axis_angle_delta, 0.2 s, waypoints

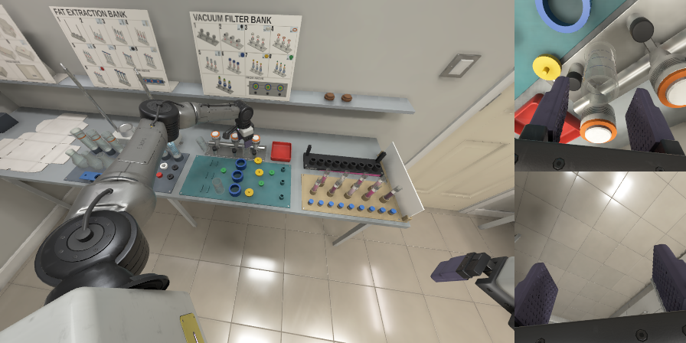R 464 -138 1199, 0 0 -100, 0 -100 0, 94. L 508 614 900, 0 0 -100, 5 100 0, 57. Head 55 54. Camera 201 60 1514, 33 48 -81, 82 -57 0

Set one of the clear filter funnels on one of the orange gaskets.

right position: 0.0 0.0 0.0
left position: 0.0 0.0 -1.5; rotation: 0.59 0.81 0.00 0.5; gripper: 5.2
